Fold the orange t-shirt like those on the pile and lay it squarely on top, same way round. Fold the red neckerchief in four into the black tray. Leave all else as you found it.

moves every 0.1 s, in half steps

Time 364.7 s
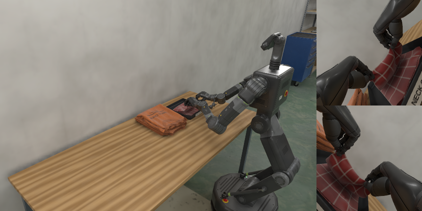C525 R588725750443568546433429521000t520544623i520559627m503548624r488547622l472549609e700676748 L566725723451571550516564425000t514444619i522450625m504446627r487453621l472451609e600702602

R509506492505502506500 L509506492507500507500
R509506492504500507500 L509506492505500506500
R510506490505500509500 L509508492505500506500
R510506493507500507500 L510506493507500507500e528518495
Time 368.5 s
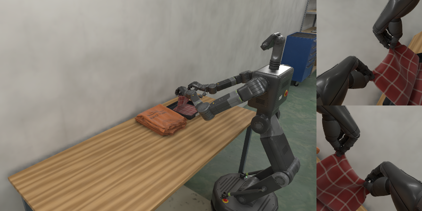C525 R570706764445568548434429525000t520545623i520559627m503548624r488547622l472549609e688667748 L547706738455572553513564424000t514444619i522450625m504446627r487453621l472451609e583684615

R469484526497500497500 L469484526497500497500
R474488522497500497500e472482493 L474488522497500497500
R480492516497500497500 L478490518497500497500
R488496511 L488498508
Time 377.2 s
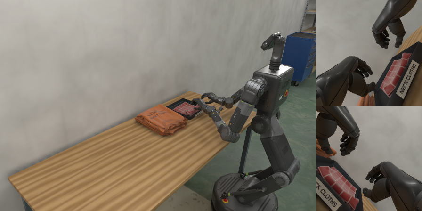C525 R601720739437557553442420516022t515528624i521565625m504565625r487566622l473568610e708682747 L578721712445560558506572431022t515472624i521435625m504435625r488434621l473432609e620712590

hold
hold
hold
R499494501496498496500t500497500i500504500m500504500r500503500l500503500 L499492501496500496500t500504500i500496500m500497500r500497500l500496500
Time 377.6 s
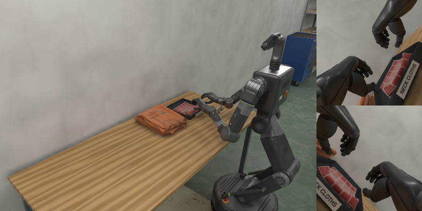C525 R601720739437557553442420516022t515528624i521565625m504565625r487566622l473568610e708682747 L578721712445560558506572431022t515472624i521435625m504435625r488434621l473432609e619712590

R497490506492498488500t500491500i500509500m500509500r500509500l500509500 L494488503490500490500t500509500i500491500m500491500r500491500l500491500
R494486511487496480500t500486500i500514500m500514500r501511500l500513500 L488484505482498484500t500514500i500486500m500486500r500488500l500487500
R491484514481494474500t500483500i500517500m500517500r501513500l500516499e498454527 L487486507477498478500t500517500i500483500m500483500r500483500l500483500
R491482517479494468500t500484500i500516500m500516500r500514500l500514499e493444531 L486486508473498473500t500516500i500484500m500484500r500485500l500485499
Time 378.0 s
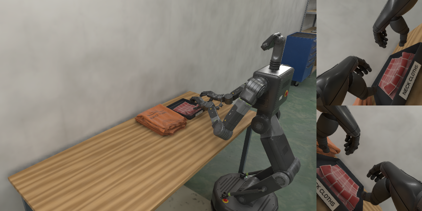C525 R600719741443568546432430521049t515515624i521579625m504579625r488577622l473582610e708677751 L576718713451571551514564424049t515485624i521421625m504421625r487421621l472418610e605705592

R491484517477494467500m500510500r500512500e489440529 L484488509471498472500r500489500
R489488515477494467500 L485488511470498473500l500496499
R488488517477494467500l500501500 L487488512470498473500
R488490517477494467500 L487490512471498472500
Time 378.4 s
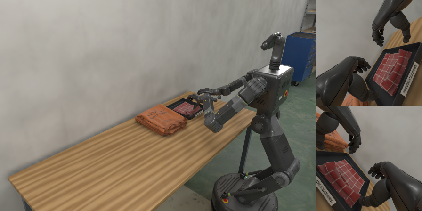C525 R598717744460586532417451527070t515504624i521589625m504589625r488589622l472591609e705665756 L573717715465587534525543413070t515495624i521411625m504411625r487411621l472408608e592695599

R487492515477492467500 L485492514471498472500
R487494515476494465500 L485494514473498473500e464454550
R487496515476494465500 L485494514473498473500e470456553
R484498515476494465500 L484498515471498472500
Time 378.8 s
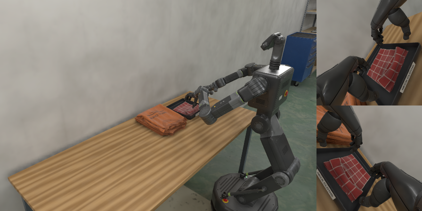C525 R595717747481597516407477528070t515504624i521589625m504589625r488589622l473590609e698652758 L571717717482597515533520408070t515496624i521411625m504411625r487411621l472408608e584687609

R485504514477494467500e449440492 L485504514471498472500
R484508515476494468500 L485508516473498473500
R484516518476494468500 L485516516471498475500
R482522516477494467500 L484522518471498475500
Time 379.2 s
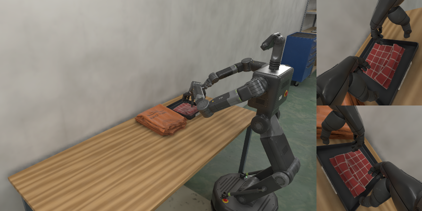C525 R593720750504600500403504526070t515504624i521589625m504589625r488589622l472590609e688643755 L568720720501600495536495407070t515496624i521411625m504411625r487411621l472408608e583680622

R481526515477494467500 L484526518473498473500
R482530513477494467500 L484530518474498475500
R484532512478494471500 L485530516475498476500
R485528511484496477500 L490526512480498481500
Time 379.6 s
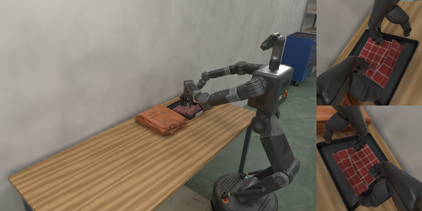C525 R589726752526595485406529519070t515504624i521589625m504589625r488589622l473590609e674650746 L565726723520595476533471410070t515496624i521411625m504411625r487411621l472408608e586674637

R493520507489496483500 L494518508485498487500
R499510501495498491500 L497510503
hold
hold
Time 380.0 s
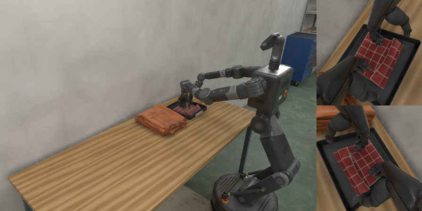C525 R588729753534592480409537516070t515504624i521589625m504589625r488589622l473590609e666654738 L564728724526592470532463413070t515496624i521411625m504411625r487411621l472408608e589670645

hold
R503496500500500500500
hold
hold
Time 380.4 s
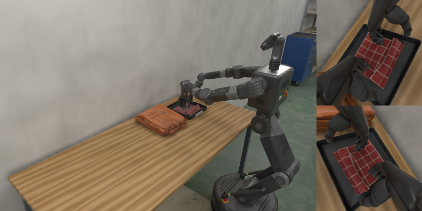C525 R588729753534592480409537516070t515504624i521589625m504589625r488589622l473590609e666654738 L564729724526592470532463413070t515496624i521411625m504411625r487411621l472408608e589670645

R503498497
hold
L503496497
L504496496
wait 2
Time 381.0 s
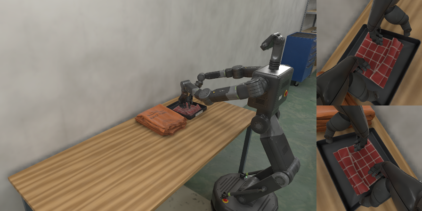C525 R588729753534592480409537516070t515504624i521589625m504589625r488589622l473590609e666654738 L565728724526592470532463413070t515496624i521411625m504411625r487411621l472408608e589670644

hold
R504500496 L503500497
R504504496 L503504497
R506508497 L503508497499500499500
R503510497 L501510499
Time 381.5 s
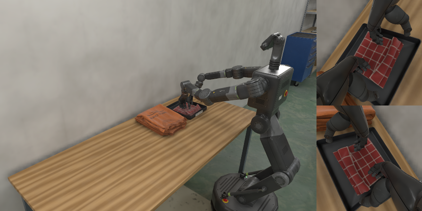C525 R589730753534592480409537516070t515504624i521589625m504589625r488589622l473590609e666654738 L565730723526592470532462413070t515496624i521411625m504411625r487411621l472408608e589670645

R503510497 L503510500
R503510497 L503510497
R504508496 L503510497
R504508496 L503510497
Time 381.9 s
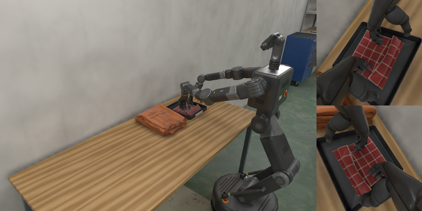C525 R589732753534592480409537516070t515504624i521589625m504589625r488589622l473590609e665656736 L565732724526592470532462413070t515496624i521411625m504411625r487411621l472408608e590671646

R504508496 L503510497
R503510497 L503508497
R503510497 L503508497
R504510499 L503510497
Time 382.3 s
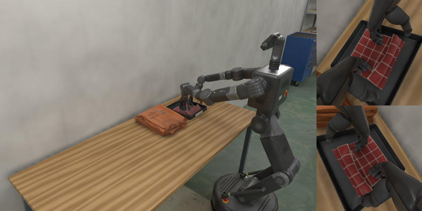C525 R589735753534592480409537516070t515504624i521589625m504589625r488589622l473590609e665657735 L565735724526592470532462413070t515496624i521411625m504411625r487411621l472408608e591671646

R504510499 L503510497
R503506497 L501508499
hold
R503498497
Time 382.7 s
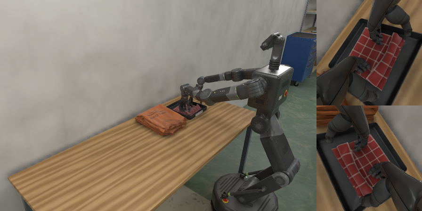C525 R589737753534592480409537516070t515504624i521589625m504589625r488589622l473590609e664659734 L565737724526592470532462413070t515496624i521411625m504411625r487411621l472408608e592672647

hold
hold
R506496497 L504496496
R509496495 L507498493
R510496493 L510498490
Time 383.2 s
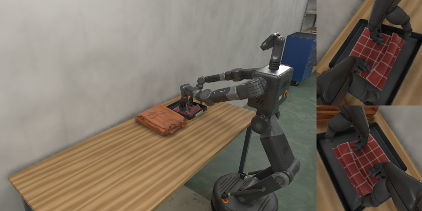C525 R589737752534592480409537516070t515504624i521589625m504589625r488589622l473590609e665658735 L565737723526592470532462413070t515496624i521411625m504411625r487411621l472408608e591672646

R510498490 L510498490
R512498489 L510496490
R512496489 L512496489
R513496491 L510498488
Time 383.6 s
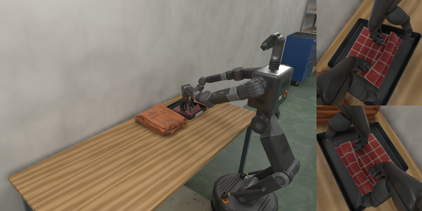C525 R591737751534592480409537516070t515504624i521589625m504589625r488589622l473590609e669658739 L567736722526592470532462413070t515496624i521411625m504411625r487411621l472408608e590675642

R510496490 L512498489
R512498489 L510498490
R512498489e507490510 L510498490
R513498491e507490510 L510498490
